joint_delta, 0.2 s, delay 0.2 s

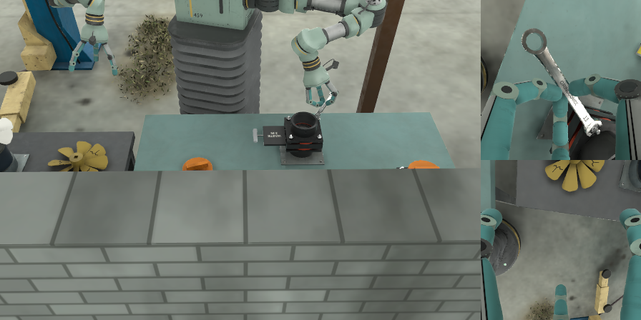R joints 85 65 -66 131 -145 128 -69, 431 -322 1073, 32 -9 -94, -9 -99 7, 142, tips 0 -82 147, 71 41 147, -71 41 147. L joints 87 92 -98 141 -159 117 86, 295 486 960, 14 39 -91, 22 88 42, 6, tips 0 19 134, 7 -4 132, -5 -4 132. Torso joints 395. Base. Camera 1559 534 1979, -66 -19 -73, -27 96 -1

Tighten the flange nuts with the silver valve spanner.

R500499500499500500500500 L495536502491517426428494t500493496i493503495m506505495 B500500500
